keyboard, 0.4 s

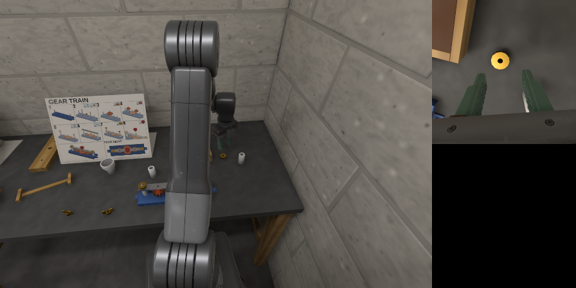R 40 621 652, 0 100 0, 80 0 60, 43. Base. Camera 705, 0 69 73, 100 0 0

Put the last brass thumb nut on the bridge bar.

> f5 q1
